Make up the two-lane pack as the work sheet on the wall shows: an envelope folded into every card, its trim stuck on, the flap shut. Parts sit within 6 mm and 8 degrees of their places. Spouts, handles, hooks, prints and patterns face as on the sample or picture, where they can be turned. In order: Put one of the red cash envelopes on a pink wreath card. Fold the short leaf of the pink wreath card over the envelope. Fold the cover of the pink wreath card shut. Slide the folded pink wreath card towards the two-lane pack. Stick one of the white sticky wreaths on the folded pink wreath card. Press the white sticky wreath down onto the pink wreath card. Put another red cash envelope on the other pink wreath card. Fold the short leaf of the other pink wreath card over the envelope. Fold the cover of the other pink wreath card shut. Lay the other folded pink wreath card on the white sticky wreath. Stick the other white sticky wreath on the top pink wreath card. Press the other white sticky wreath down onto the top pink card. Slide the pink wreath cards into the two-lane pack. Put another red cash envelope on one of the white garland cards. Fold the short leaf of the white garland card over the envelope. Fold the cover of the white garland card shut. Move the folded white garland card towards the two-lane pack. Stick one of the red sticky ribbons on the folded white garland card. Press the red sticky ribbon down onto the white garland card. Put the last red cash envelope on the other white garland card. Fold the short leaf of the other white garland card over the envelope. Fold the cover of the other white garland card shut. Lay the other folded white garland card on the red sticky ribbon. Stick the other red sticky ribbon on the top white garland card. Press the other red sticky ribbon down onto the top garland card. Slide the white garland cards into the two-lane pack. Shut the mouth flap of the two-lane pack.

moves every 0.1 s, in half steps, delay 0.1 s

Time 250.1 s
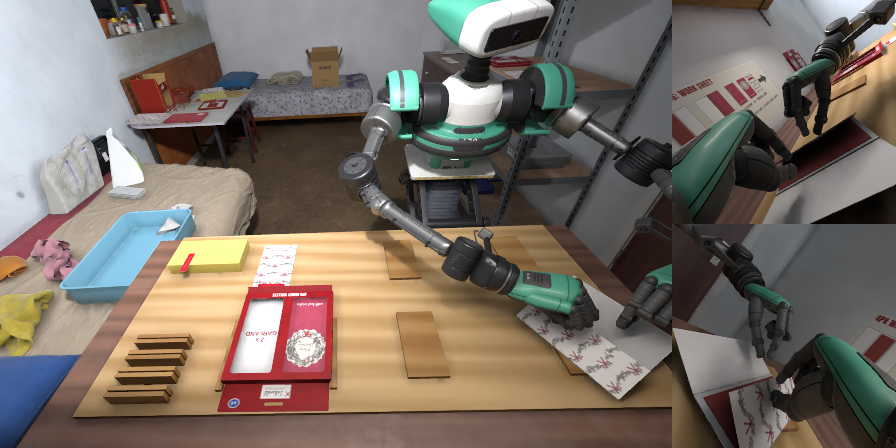C537 R597626328556578471569437465002t515533624i516557626m507544574r490540566l479539559e510599419 L617621329449581472573558536000t515464625i516444626m506456574r490460566l478461560e693598426

R493518457t500501500i500499500 L562508561507502491500
R492514461t500506498i501494498m500500499r500500499 L545510543
R494510473t500502500i500499500m499500500r500500501 L526508524
R494508485500502500500i500501500 L512504510
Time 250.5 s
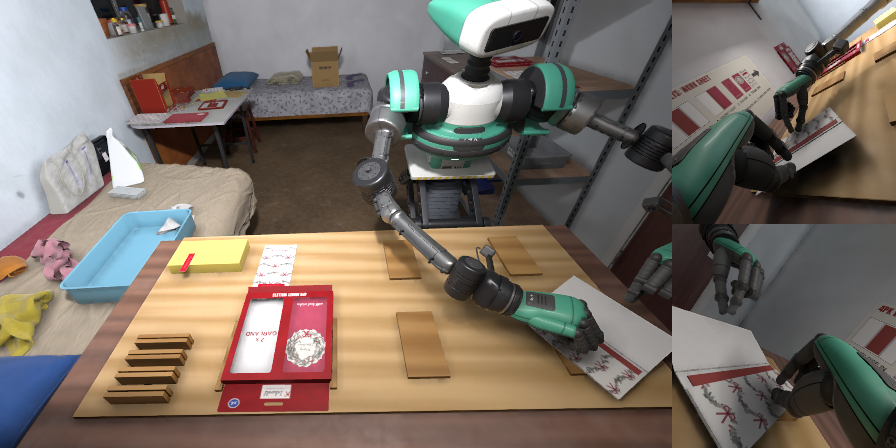C537 R596631320556578471569437465000t515538624i517553625m507544574r490540565l479539559e521601416 L630623342454585475576552538000t515462624i516444626m506456574r490460566l478461560e705595438

Rm500500501r500500501 L503500504502500498500
Le502490498
R500504500t499496501
Rt499495501
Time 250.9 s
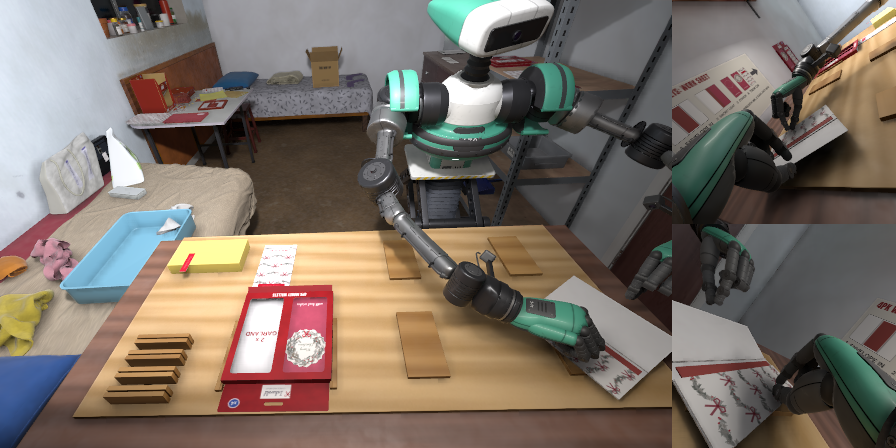C537 R596631319556578471569437464000t516541624i516555625m506544574r490540566l479539559e522601416 L631623343455586476577551538000t515462624i516444626m506456574r490460566l478461560e706594439

hold
Rt499494501
Rt499493501
Rt499493502 L498500498
hold
Rt498492502
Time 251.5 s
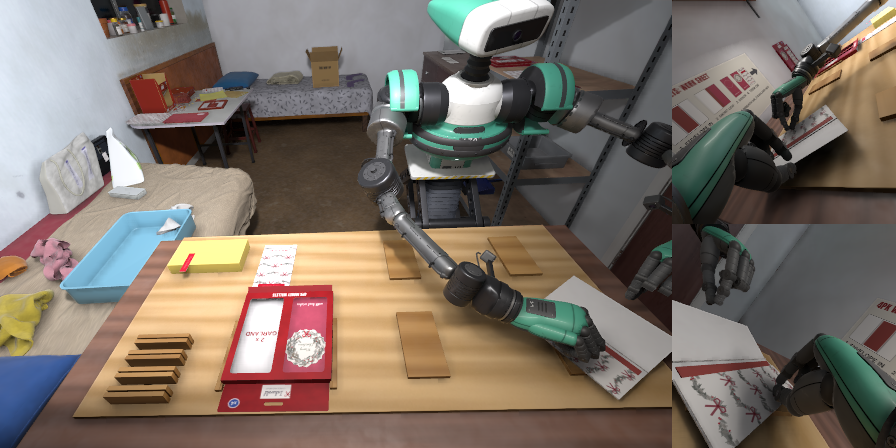C537 R596631319556578471569437464000t515540624i516556625m506544574r490540566l479539559e522601416 L631623343455586476577551538000t515462624i516444626m506456574r490460566l478461560e706594438

Rt498492502
Rt498491502
hold
L498500498t500503500i499497500
Rt499490502 L493498497t500508500i499491500
R500506498 L489500494t500512500i499488500
L484510490
